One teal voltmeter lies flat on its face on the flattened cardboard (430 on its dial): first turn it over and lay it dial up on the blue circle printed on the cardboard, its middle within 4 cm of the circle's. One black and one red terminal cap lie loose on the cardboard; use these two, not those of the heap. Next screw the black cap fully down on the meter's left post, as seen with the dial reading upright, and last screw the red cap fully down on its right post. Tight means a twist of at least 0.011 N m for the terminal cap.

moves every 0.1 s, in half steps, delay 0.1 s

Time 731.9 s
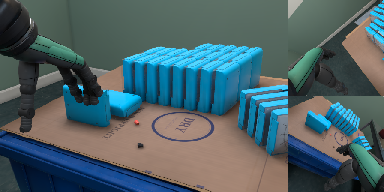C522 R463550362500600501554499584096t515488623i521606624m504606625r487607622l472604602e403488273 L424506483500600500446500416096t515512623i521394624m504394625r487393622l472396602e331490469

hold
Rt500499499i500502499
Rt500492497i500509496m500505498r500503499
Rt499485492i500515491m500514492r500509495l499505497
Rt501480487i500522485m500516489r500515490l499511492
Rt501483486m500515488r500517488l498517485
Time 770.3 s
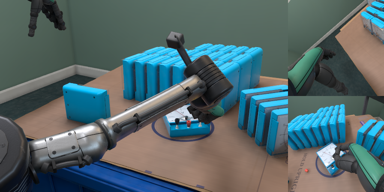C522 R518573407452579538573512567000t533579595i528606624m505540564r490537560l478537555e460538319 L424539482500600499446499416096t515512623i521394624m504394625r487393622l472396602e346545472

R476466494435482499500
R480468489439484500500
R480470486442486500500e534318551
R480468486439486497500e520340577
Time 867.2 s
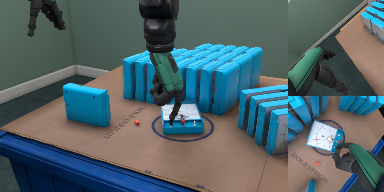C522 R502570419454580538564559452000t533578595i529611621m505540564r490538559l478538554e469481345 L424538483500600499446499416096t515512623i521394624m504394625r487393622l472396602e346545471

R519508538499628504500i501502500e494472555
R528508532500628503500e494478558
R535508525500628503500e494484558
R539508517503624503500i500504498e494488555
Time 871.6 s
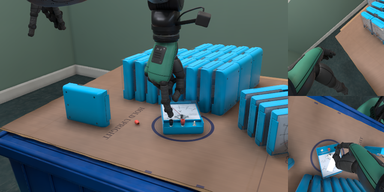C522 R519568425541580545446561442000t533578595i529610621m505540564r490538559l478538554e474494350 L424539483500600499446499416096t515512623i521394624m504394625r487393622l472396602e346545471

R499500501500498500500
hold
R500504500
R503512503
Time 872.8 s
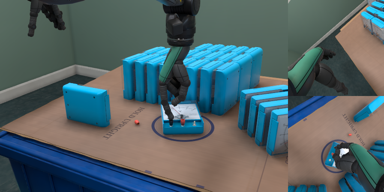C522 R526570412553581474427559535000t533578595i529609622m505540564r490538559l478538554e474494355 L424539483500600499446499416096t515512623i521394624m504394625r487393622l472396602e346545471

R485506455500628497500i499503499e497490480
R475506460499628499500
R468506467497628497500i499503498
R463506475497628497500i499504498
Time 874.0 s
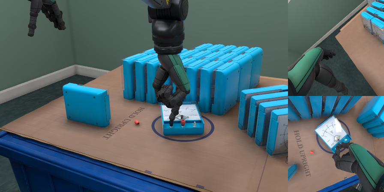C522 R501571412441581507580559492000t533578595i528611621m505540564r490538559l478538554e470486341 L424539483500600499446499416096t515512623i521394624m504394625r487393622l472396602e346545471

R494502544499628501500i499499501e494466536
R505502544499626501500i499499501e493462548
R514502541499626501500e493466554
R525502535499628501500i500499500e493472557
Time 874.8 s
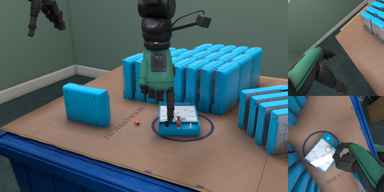C522 R512571427510580559486560421000t533578595i528610621m505540564r490538559l478538554e466474361 L424539483500600499446499416096t515512623i521394624m504394625r487393622l472396602e346545471

hold
R501498499
hold
R500498500
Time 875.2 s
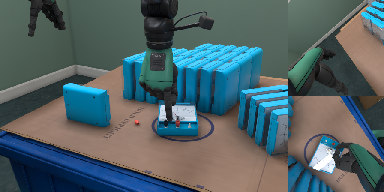C522 R514571427516580558479560423000t533578595i528610621m505540564r490538559l478538554e466474363 L424538483500600499446499416096t515512623i521394624m504394625r487393622l472396602e346545471

R499494499i501500500
R500488497
R498484496
R493484496500482500500
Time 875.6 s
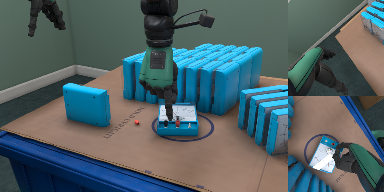C522 R514569427516580558480561423000t533578595i529610621m505540564r490538559l478538554e466474362 L424539483500600499446499416096t515512623i521394624m504394625r487393622l472396602e346545471

R479486491500436500500
R467490485501396501500
R464496477501378501500e507520440
R467498471500374500500e507524446
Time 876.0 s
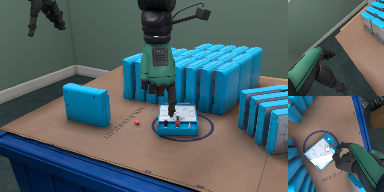C522 R506567423473580554536561429000t533578595i529610621m505540564r490538559l478538554e467476352 L424539482500600499446499416096t515512623i521394624m504394625r487393622l472396602e346545471

R475500465500374500500e507528449
R485500461500374500500e509532453
R495500456500374500500e509536462
R503500456500374500500e508534472
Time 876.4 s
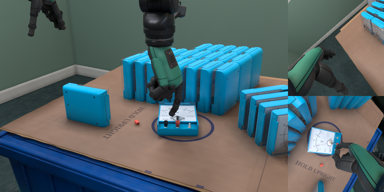C522 R502568413442580513578560483000t533578595i529610621m505540564r490538559l478538554e469482342 L424539482500600499446499416096t515512623i521394624m504394625r487393622l472396602e346545471

R512500459500374500500e510532484
R520500464501374501500e508526494
R527500468501374501500
R535502475500374500500
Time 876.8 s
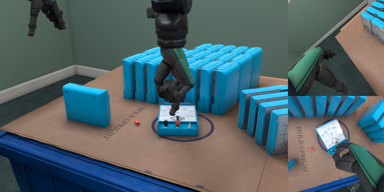C522 R506568405449580468567560543000t533578595i529610621m505540564r490538559l478538554e471488341 L424539482500600499446499416096t515512623i521394624m504394625r487393622l472396602e346545471

R541500483500374500500
R542500493500372500500
R541500503500372500500
R541500512501374499500
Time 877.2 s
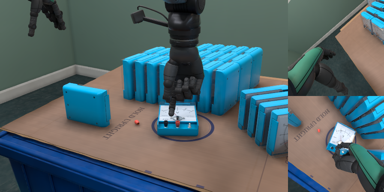C522 R518568402501580440500560580000t533578595i529610621m505540564r490538559l478538554e473491347 L424539483500600499446499416096t515512623i521394624m504394625r487393622l472396602e346545471

R537500522501374501500
R533500529501374501500
R524500536500374500500
R515500539501374499500
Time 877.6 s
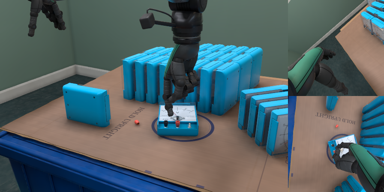C522 R525568410547580463438560550000t533578595i529610621m505540564r490538559l478538554e474492353 L424539483500600499446499416096t515512623i521394624m504394625r487393622l472396602e346545471

R507500542501372501500
R498500542501374501500
R487500540500374500500
R478498537500374500500
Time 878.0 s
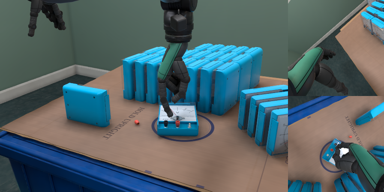C522 R525569419560580507421560491000t533578595i529610621m505540564r490538559l478538554e474493354 L424539483500600499446499416096t515512623i521394624m504394625r487393622l472396602e346545471

R470498532500374500500
R472500523500392500500
R483500512500438500500
hold
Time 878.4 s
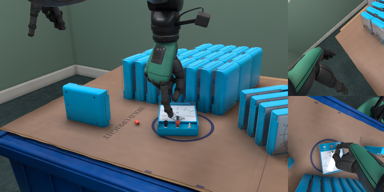C522 R519568426541579545447561441000t533578595i529610621m505540564r490538559l478538554e474494350 L424539483500600499446499416096t515512623i521394624m504394625r487393622l472396602e346545471

hold
hold
R504482490510500512500
R509468481520500522500
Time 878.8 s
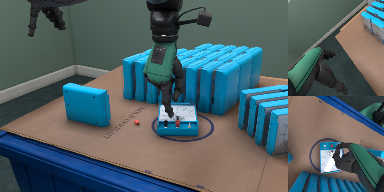C522 R519568425539580546445560442000t533578595i529610621m505540564r490538559l478538554e474495349 L424539483500600499446499416096t515512623i521394624m504394625r487393622l472396602e346545471

R509472481520500522500
R505486489513500515500
R503494494510500510500
R504496493509500508500
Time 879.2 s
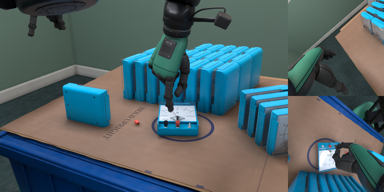C522 R521564423529578555438559449000t533578595i529610621m505540564r490538559l478538554e474497344 L424539483500600499446499416096t515512623i521394624m504394625r487393622l472396602e346545471

R504496493507500510500
R501496496507500510500e504516496
R497498503509498508500e504540493 Le501500499
R500498500509498508500e504556490
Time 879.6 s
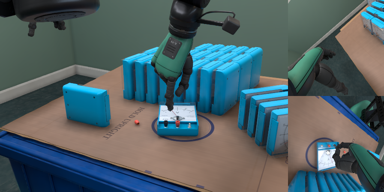C522 R521563422523577560434558452000t533578595i529610621m505540564r490538559l478538554e475501343 L424538483500600499446499416096t515512623i521394624m504394625r487393622l472396602e346545471

R508496488509500508500e502558486 Le499500501
R510492484509502508500e498552484
R505490486506504506500e498532490
hold
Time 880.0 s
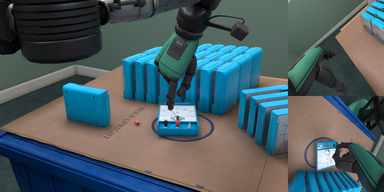C522 R522562420520575563430556456000t533578595i529610621m505540564r490538559l478538554e475511340 L424539482500600499446499416096t515512623i521394624m504394625r487393622l472396602e346545472

hold
hold
hold
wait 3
R499498501
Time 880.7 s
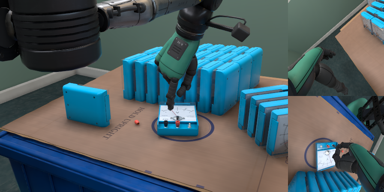C522 R522562420520575563430556456000t533578595i529610621m505540564r490538559l478538554e475512340 L424539483500600499446499416096t515512623i521394624m504394625r487393622l472396602e346545472

hold
R499498501
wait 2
R499500501499500499500
R490502507490500488500
R481506515480498478500e502486507
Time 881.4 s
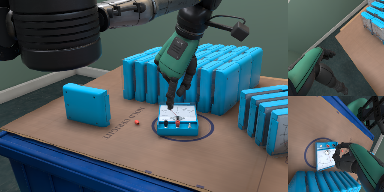C522 R521562421522576561432557454000t533578595i529610621m505540564r490538559l478538554e475512341 L424539483500600499446499416096t515512623i521394624m504394625r487393622l472396602e346545472

R475508518474498472500e502480510
R476510519475500471500e503478517
R481522515477500475500e503484520
R485526510483500481500e505490521
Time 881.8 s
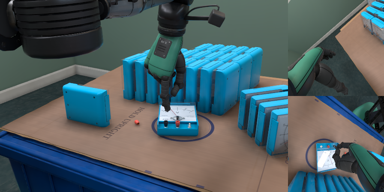C522 R517564424535579550443560445000t533578595i529610621m505540564r490538559l478538554e475508344 L424539483500600499446499416096t515512623i521394624m504394625r487393622l472396602e346544472

R490520504490500490500e502496510
Re500496503
hold
hold
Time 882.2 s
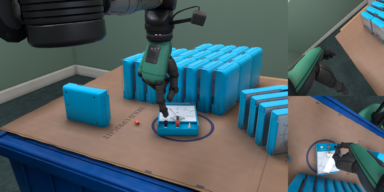C522 R516568425540580545447560441000t533578595i529610621m505540564r490538559l478538554e476507345 L424539483500600499446499416096t515512623i521394624m504394625r487393622l472396602e346545472

hold
hold
R500500500
R501500499
hold
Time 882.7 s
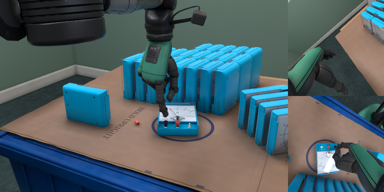C522 R516568425540580545446560441000t533578595i529610621m505540564r490538559l478538554e476507345 L424539483500600499446499416096t515512623i521394624m504394625r487393622l472396602e346545472

hold
hold
R499512501
R500522500500508500500
R513518493499550499500
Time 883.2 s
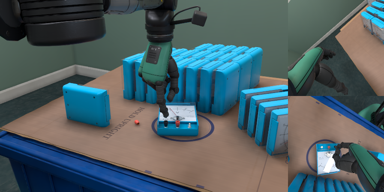C522 R516570425540580545446560441000t533578595i529610621m505540564r490538559l478538554e476507346 L424539483500600499446499416096t515512623i521394624m504394625r487393622l472396602e346545472

R526506481500594497500
R530504471501618499500
R527504463501624499500i499500500
R519504460501624499500
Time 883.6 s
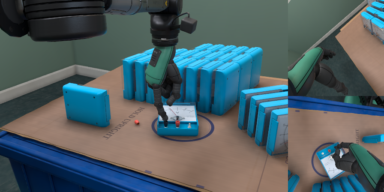C522 R521571419559580511421560485000t533578595i530609621m505540564r490538559l478538554e476506349 L424539483500600499446499416096t515512623i521394624m504394625r487393622l472396602e346545472

R509504456500624497500
R499504455501624496500i498500501
R490504455501624496500
R483504459498624496500
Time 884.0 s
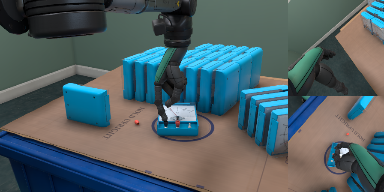C522 R522571408546580462437559550000t533578595i530609622m505540564r490538559l478538554e476506346 L424539483500600499446499416096t515512623i521394624m504394625r487393622l472396602e346545472

R474504464498626496500i497501500
R467506471498626496500
R464504477500616497500
R477502486499576499500
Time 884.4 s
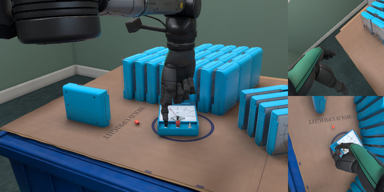C522 R514571401501581441498559581000t533578595i529611622m505540564r490538559l478538554e474506339 L424539483500600499446499416096t515512623i521394624m504394625r487393622l472396602e346545472

Ri498500500
R499504499
Ri499500499
R500502497
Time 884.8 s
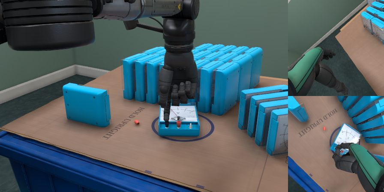C522 R512571400488581442516559579000t533578595i528610622m505540564r490538559l478538554e474507338 L424539483500600499446499416096t515512623i521394624m504394625r487393622l472396602e346545472

Re500510503
R501498499
R500494500i499499500
R500490500
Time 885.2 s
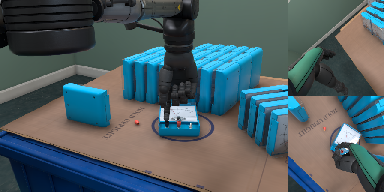C522 R512571400488580442517559579000t533578595i528611620m505540564r490538559l478538554e474508337 L424539483500600499446499416096t515512623i521394624m504394625r487393622l472396602e346545472

Ri500499501
Ri501500501
hold
hold
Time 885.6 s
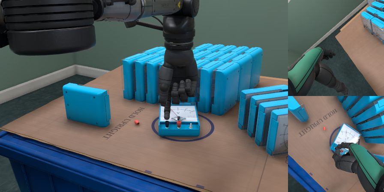C522 R512570400488580441517560578000t533578595i528610621m505540564r490538559l478538554e474507338 L424539483500600499446499416096t515512623i521394624m504394625r487393622l472396602e346545472

R503506494500502500500
R505512491
R504512490499502501500
R498512493497508500500
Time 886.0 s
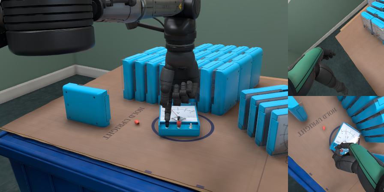C522 R512571399487581442517559579000t533578595i529610622m505540564r490538559l478538554e474508337 L424538483500600499446499416096t515512623i521394624m504394625r487393622l472396602e346544472

R482512496497548500500
R465510497497592500500
R458510504496618502500i500501499
R456510514493624502500
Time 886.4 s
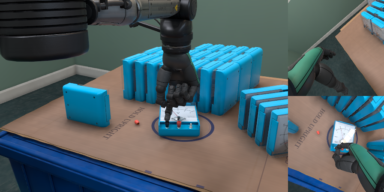C522 R506571401460581458555558560000t533578595i530610621m505540564r490538559l478538554e472509332 L424539483500600499446499416096t515512623i521394624m504394625r487393622l472396602e346545472

R462510525493626502500
R468510531494626503500i498500500
R478510535497626503500i497499501
R485510536496616504500
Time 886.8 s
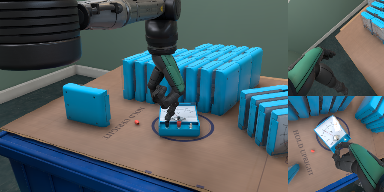C522 R499571410442581505581558497000t533578595i531610621m505540564r490538559l478538554e472509330 L424539483500600499446499416096t515512623i521394624m504394625r487393622l472396602e346545472

R492506523496576504500i496500501
R496504507496532504500i496501500
R497504497497508506500
Ri497501499
